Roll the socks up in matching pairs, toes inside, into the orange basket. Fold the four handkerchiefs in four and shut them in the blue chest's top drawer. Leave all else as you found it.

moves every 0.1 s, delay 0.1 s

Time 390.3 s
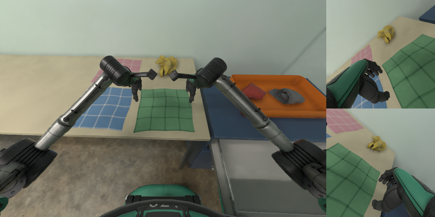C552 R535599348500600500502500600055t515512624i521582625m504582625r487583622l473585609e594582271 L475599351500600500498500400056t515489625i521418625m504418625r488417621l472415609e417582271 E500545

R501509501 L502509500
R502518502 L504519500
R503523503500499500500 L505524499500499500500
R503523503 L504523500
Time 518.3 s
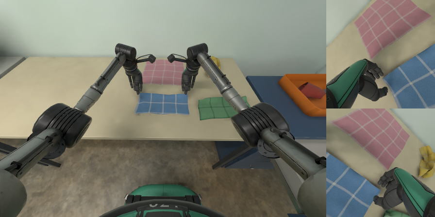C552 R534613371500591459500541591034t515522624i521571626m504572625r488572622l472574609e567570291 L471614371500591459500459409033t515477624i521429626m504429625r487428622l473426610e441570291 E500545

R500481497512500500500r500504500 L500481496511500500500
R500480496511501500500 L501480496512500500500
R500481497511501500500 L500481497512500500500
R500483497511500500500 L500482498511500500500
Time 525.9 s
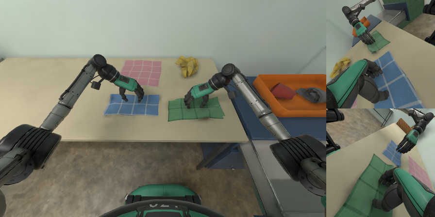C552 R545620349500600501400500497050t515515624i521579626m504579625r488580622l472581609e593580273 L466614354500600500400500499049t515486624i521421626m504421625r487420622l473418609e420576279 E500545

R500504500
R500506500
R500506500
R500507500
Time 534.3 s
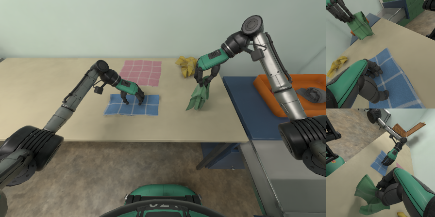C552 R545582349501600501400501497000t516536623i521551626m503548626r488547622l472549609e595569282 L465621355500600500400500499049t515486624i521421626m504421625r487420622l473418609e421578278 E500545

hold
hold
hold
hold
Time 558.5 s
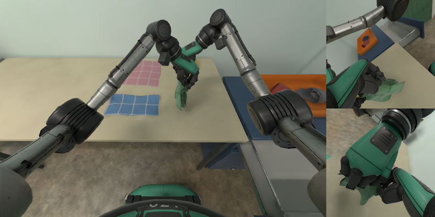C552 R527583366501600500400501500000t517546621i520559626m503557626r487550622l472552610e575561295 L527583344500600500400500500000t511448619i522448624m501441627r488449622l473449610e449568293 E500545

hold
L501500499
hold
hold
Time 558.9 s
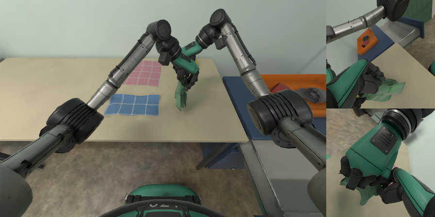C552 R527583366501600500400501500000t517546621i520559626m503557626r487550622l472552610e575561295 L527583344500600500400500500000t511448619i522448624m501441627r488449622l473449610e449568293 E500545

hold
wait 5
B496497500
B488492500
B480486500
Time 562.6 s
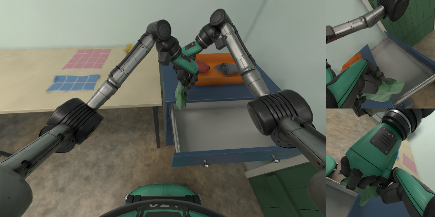C552 R527583366501600500400501500000t517546621i520559626m503557626r487550622l472552610e578561295 L527583344500600500400500500000t511448619i522448624m501441627r488450622l473449610e453568293 E500545

B507430484
B506431484
B506432484
B506434485
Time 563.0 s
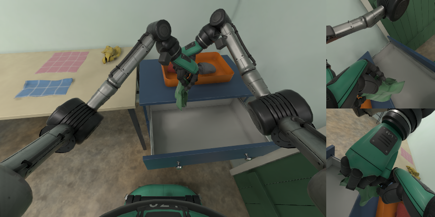C552 R526584366501600500400501500000t517546621i520559626m503557626r487550622l472552610e574561294 L527583344500600500400500500000t511448619i522448624m501441627r488450622l473449610e449567292 E500545

B506437485
B505441486
B505446487
B505452489
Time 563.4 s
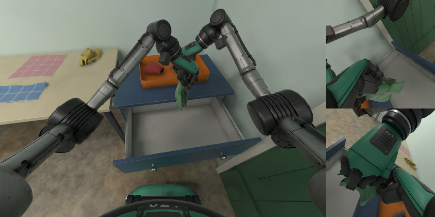C552 R526584366501600500400501500000t517546621i520559626m503557626r487550622l472552610e574561295 L527583344500600500400500500000t511448619i522448624m501441627r488449622l473449610e449568293 E500545

B504457490
B503464492
B503471493
B503478495
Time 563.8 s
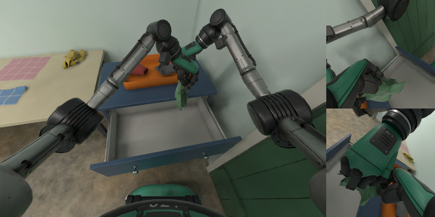C552 R526584366501600500400501500000t517546621i520559626m503557626r487550622l472552610e576561295 L527583344500600500400500500000t511448619i522448624m501441627r488449622l473449610e451568293 E500545

B502485497
hold
hold
hold
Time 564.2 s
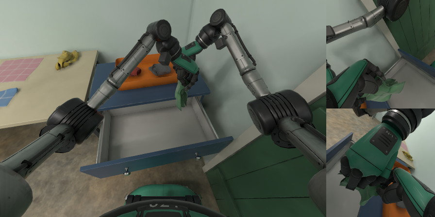C552 R526584366501600500400501500000t517546621i520559626m503557626r487550622l472552610e574561295 L527583344499600500400499500000t511448619i522448624m501441627r488449622l473449610e448568293 E500545

hold
hold
hold
hold
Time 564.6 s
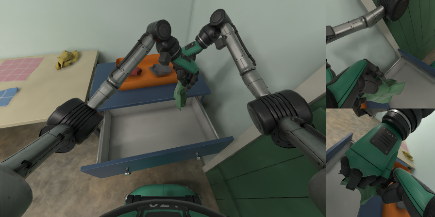C552 R527583366501600500400501500000t517546621i520559626m503557626r487550622l472552610e575561295 L527583344500600500400500500000t511448619i522448624m501441627r488450622l473449610e449568293 E500545

hold
R499499500
R500500500 L500500500
hold
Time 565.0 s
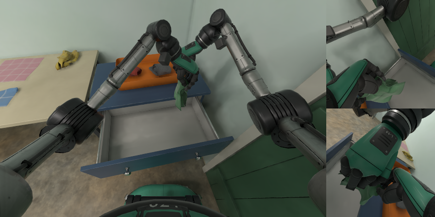C552 R527583366501600500400501500000t517546621i520559626m503557626r487550622l472552610e575561295 L527583344500600500400500500000t511448619i522448624m501441627r488450622l473449610e449568293 E500545

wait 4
R500499500
hold
R500502500 L500502499
R500510500e497512502 L500510499e501512501
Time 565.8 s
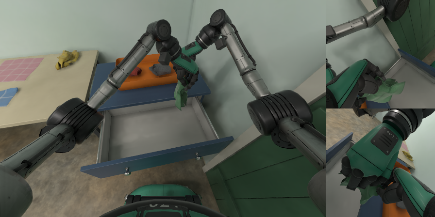C552 R527584366501600500400501500000t517546621i520559626m503557626r487550622l472552610e575561295 L527583344500600500400500500000t511448619i522448624m501441627r488450622l473449610e449567293 E500545

R500519501499500500500e497524503 L500519500499500500500e502524502
R499527501e498533504 L500527500e501532504
R500526502e500533504 L501525501e500531504
R500522500e500531504 L500521500e499529505
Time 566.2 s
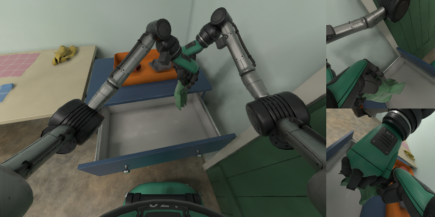C554 R526585363501600499400501500000t517546621i520559626m503557626r487550622l472552610e574563293 L527584341500600499400500500000t511448619i522448624m501441627r488450622l473449610e450569291 E500545

R500513499e501528505 L500513498501500500500e499525507
R500503499501500500500e501517505 Le499516506
R500497500 L500498499501500500500
L501496499
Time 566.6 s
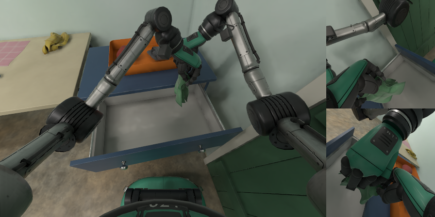C556 R527581359501600499400501500000t517546621i520559626m503557626r487550622l472552610e574565290 L527580336500600499400500500000t511448619i522448624m501441627r488450622l473449610e449569288 E500545

hold
hold
hold
hold
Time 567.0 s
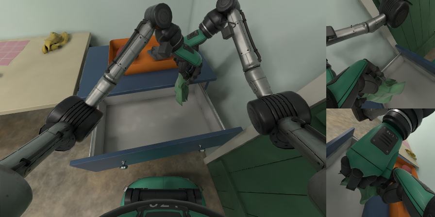C556 R527580359501600500400501500000t517546621i520559626m503557626r487550622l472552610e574564290 L527579337500600500400500500000t511448619i522448624m501441627r488450622l473449610e449569289 E500545

R506502496500498499500 L508504495500498500500e498500500
R513505491500496498500 L516506491500496500500e497498501
R516506489500495498500 L520508489500495500500e497497502
R516506490500495499500 L520508489500495500500e498497502
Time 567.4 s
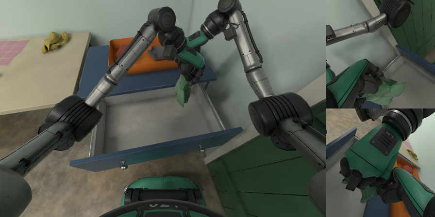C556 R529581357502600500400502497000t517546621i520559626m503557626r487550622l472552610e576565289 L530581335500600500400500497000t511448619i522448624m501441627r488450622l473449610e449569289 E500545

R516507490500496499500e515504493 L519508490500495500500e502500500
R516507490500495498500e520500493 L519508489500495500500e506503498
R516506490500495498500e521497493 L520508489501495500500
R516506490500495498500e520497493 L520508489501495500500
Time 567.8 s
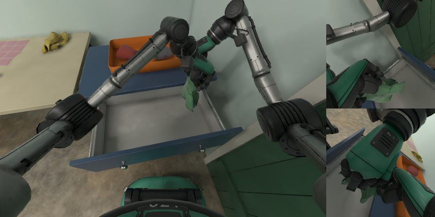C556 R536584353504600501401505490000t517546621i520559626m503557626r487550622l472552610e582567286 L538584331499600500400499490000t511448619i522448624m501441627r488450622l473449610e450568289 E500545

R516507489500495498500e517500492 L520507489500495499500
R516507489500496498500e514502492 L520508489500495499500
R500499500500500500500 L498498501500501500500
Rt504533479
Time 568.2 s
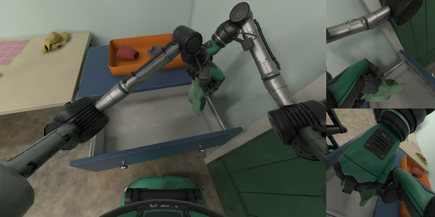C556 R540586350506600501401507485000t517546621i520559626m503557626r487550622l472552610e588566284 L546587327500600500401500483000t511448619i522448624m501441627r488449622l473449610e454570288 E500545

Rm502486493
hold
hold
hold
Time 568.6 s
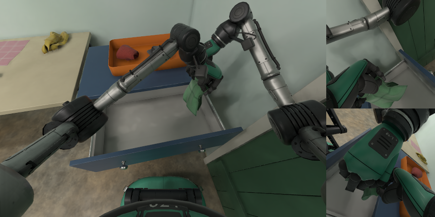C556 R540586350506600501401506485000t517546621i520559626m503557626r487550622l472552610e587566285 L544585328500600500401500486000t511448619i522448624m501441627r488451621l473449610e453569289 E500545

hold
hold
hold
hold
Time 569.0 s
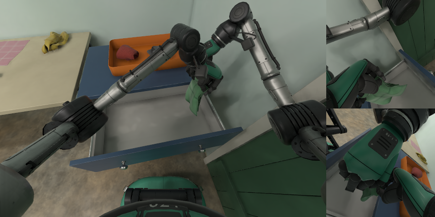C556 R540586350506600501401506485000t517546621i520559626m503557626r487550622l472552610e588566285 L544585328500600500401500486000t511448619i522448624m501441627r488451621l473449610e453569289 E500545

hold
hold
hold
hold
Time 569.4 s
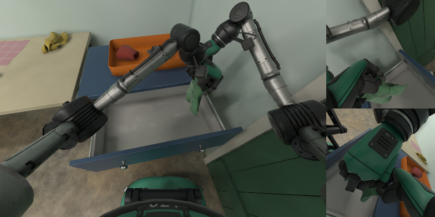C556 R540586350506600501401506485000t517546621i520559626m503557626r487550622l472552610e588566285 L544586328500600500401500486000t511448619i522448624m501441627r488451621l473449610e453569289 E500545

hold
hold
hold
L500500499
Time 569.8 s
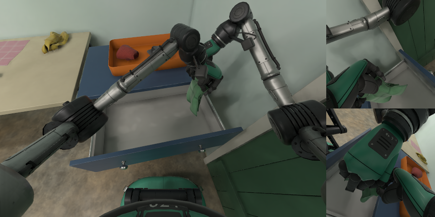C556 R540586350506600501401506485000t517546621i520559626m503557626r487550622l472552610e588566285 L544586328500600500401500486000t511448619i522448624m501441627r488451621l473449610e453569289 E500545

hold
B499505500
B496517500
B493529500
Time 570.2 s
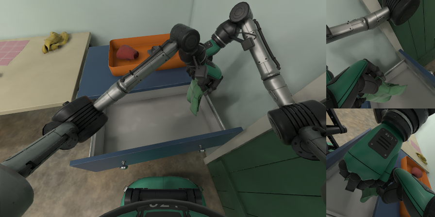C556 R540586350506600501401506485000t517546621i520559626m503557626r487550622l472552610e587566284 L543586328499600500401499486000t511448619i522448624m501441627r488451621l473449610e452569289 E500545

B492534500
B493529501
B496517500
hold
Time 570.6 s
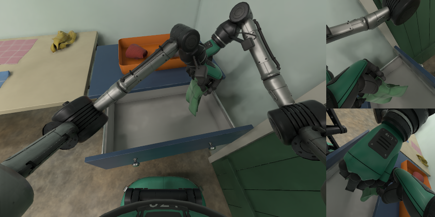C556 R540586350507600501401507485000t517546621i520559626m503557626r487550622l472552610e589566285 L544585328500600500401500486000t511448619i522448624m501441627r488451621l473449610e454569289 E500545

hold
hold
hold
hold
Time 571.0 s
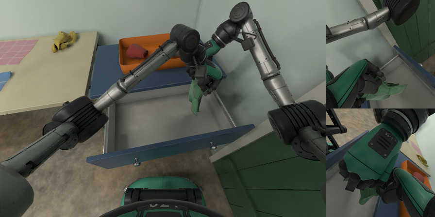C556 R540586350506600501401506485000t517546621i520559626m503557626r487550622l472552610e587566284 L543586328499600500401499486000t511448619i522448624m501441627r488451621l473449610e452569288 E500545

hold
R503508498500499499500 L503508498500499500500
R503515496500499498500 L504515496
R502518495501498497500 L504519495500498500500
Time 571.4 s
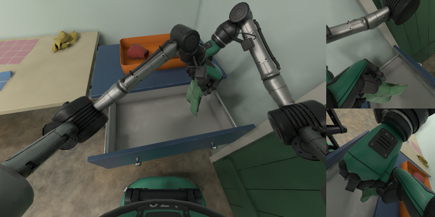C556 R540587350507600501401507485000t517546621i520559626m503557626r487550622l472552610e588567284 L544587328500600500401500485000t511448619i522448624m501441627r488451621l473449610e453570288 E500545

R501517495501498497500 L503518495500498500500
R502518495501498496500 L503518495500498500500
R503519495500498496500 L504518495500498500500
R503518496500498497500 L504519495501498500500
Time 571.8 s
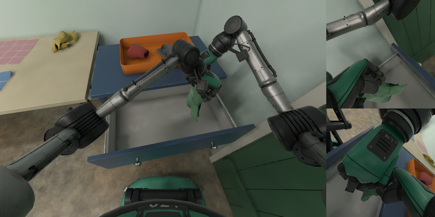C556 R541595348512599502402512482000t517546621i520559626m503557626r487550622l472552610e589570282 L545595326500600500401500483000t511448619i522448624m501441627r488451621l473449610e452573286 E500545

R502518496501498497500 L504518495501498499500
R502518495501498497500 L503518495500498499500
R502518495501498497500 L503518495500498500500
R501520497501499497500 L502520497
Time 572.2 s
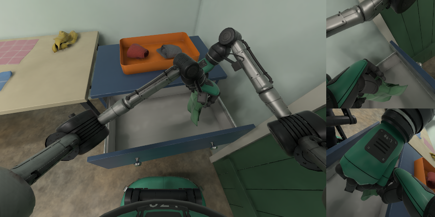C556 R542603346516599504404516480000t517546621i520559626m503557626r487550622l472552610e590572280 L547603324500600500402500480000t511448619i522448624m501441627r488451621l473449610e452577283 E500545

R499522499 L500522498
R498524499500500498500 L498523499
R497523499500500497500 L497523499
R495520499 L495520499
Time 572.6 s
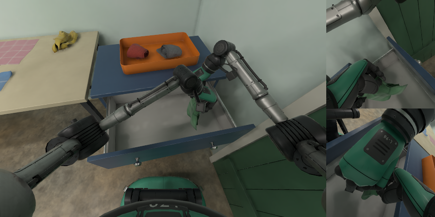C556 R542612345519598504404520479000t517546621i520559626m503557626r487550622l472552610e589574278 L547612324500600500402500479000t511448619i522448624m501441627r488451621l473449610e452580280 E500545

R493518499501500498500 L493518498
R491517498 L492517497
R491516498501500498500 L491516497
R491516498501500498500 L491516497
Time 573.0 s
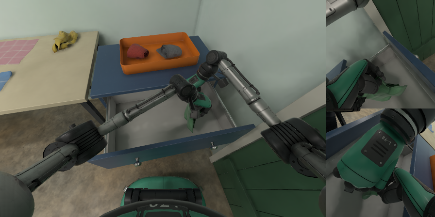C556 R540620345522597505405523479000t517546621i520559626m503557626r487550622l472552610e587577277 L544620323500600500402500479000t511448619i522448624m501441627r488451621l473449610e449583278 E500545

R491517498501500498500 L491517498
R491517498 L491517498
R491517498500500499500 L491516497
R490514498 L490514497
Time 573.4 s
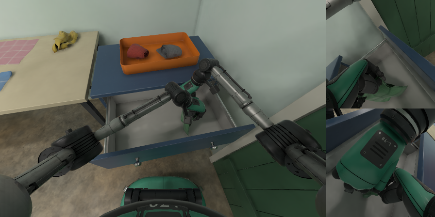C556 R536627344525597505406525479000t517546621i520559626m503557626r487550622l472552610e584579276 L541627322500600500402500479000t511448619i522448624m501441627r488451621l473449610e446585275 E500545

R489512497 L489512497
R488511497 L488511497
R488511497 L488511497
R488511498 L488511497
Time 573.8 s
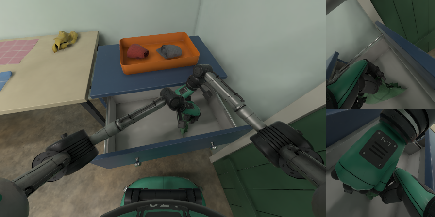C556 R532633343525597505406526479000t517546621i520559626m503557626r487550622l472552610e581580276 L537632321500600500402500479000t511448619i522448624m501441627r488451621l473449610e442587272 E500545

R488511498 L488511497
R488512497 L488511497
R488511497 L488511497
R487509497 L487509497
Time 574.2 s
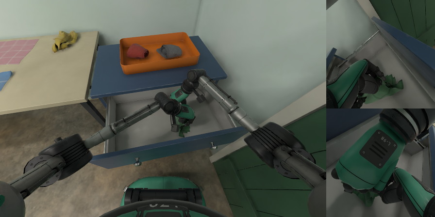C556 R526638342525597505406526479000t517546621i520559626m503557626r487550622l472552610e578582276 L531638320500600500402500479000t511448619i522448624m501441627r488451621l473449610e438588270 E500545

R487506497 L487506496
R486506497 L486505496
R486505497501500499500 L486505496
R486505497 L486505497
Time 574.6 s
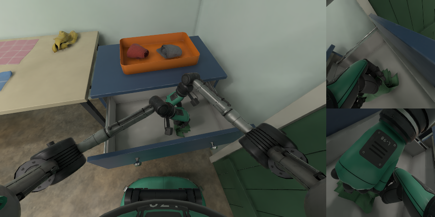C556 R521641340525597505406526479000t517546621i520559626m503557626r487550622l472552610e574583276 L526641319500600500402500479000t511448619i522448624m501441627r488451621l473449610e434589267 E500545

R486505497 L487505497
R486505498 L486505497
R488505498 L487505497
R492503498 L492503498
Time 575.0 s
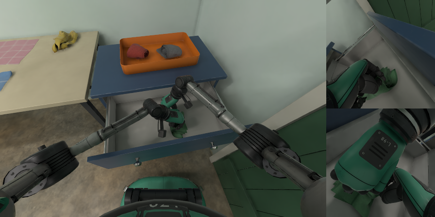C556 R515644339526596506406527480000t517546621i520559626m503557626r487550622l472552610e571583276 L520644318500600500402500479000t511448619i522448624m501441627r488451621l473449610e429589265 E500545

R497501499
hold
hold
hold
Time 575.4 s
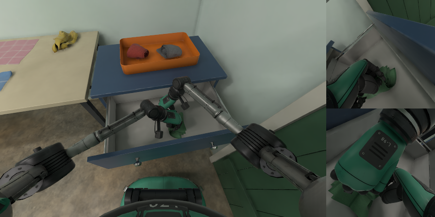C556 R513644339526596506406527479000t517546621i520559626m503557626r487550622l472552610e569583276 L518645317500600500402500479000t511448619i522448624m501441627r488451621l473449610e427589264 E500545

R499500500t503528484i500476489m502489494r500502500l500502500 L499499499t509478486i497517491m504515492r500502498l499499500
R498499500t500508495i501490495m501498497r500509501l500506500 L497498499t506497498i498503497m503504496r500493500l500494500
R497499500t498487502i501504498m501508499r500514501l499513500 L497498498t504520505i499488501m502494498r500484500l500483500
R497498500t497480503i501509499m500510500r501510499l500512500 L497499498t504526505i499484501m501492498l500483500
R497499500t497477504i500511501m500510501r500509499l500509500 L497499499t506530506i499484501m501492498r500489500l500489499
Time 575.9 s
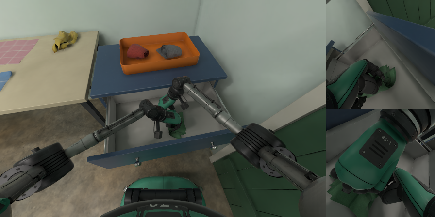C556 R512644339526596506406527480001t517544621i521559625m504560624r487559622l472558610e569583276 L517644317500600500402500479000t510450618i522445624m503438626r487442622l472441610e427589263 E500545

R497499500t499488502i500507501m500505501r500506500l501508500 L497499499t502515502i499492500m501495500r500494500l500495499
R497499499t500497500i500501500m500501500 L498498499t500504501i500498501m500499501
R497498499t500501500r500502500 L497499499t499498500i500501500r500499500
R497499500 L497499499
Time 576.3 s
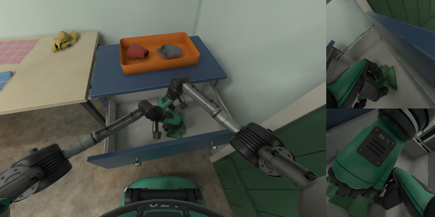C556 R511644339526596506406527480030t515524624i521569625m504569625r488567622l472569610e568583277 L516644316500600500402500479031t516477624i521430625m504431625r487432622l472430609e425589263 E500545

R497499500 L497499499i500501500
R497499500 L497498499
R496497500t500498500i500503500m500503500r500503500l500503500 L497498498t500503500i500497500m500497499r500497500l500497500
R493494499 L493494497m500497500
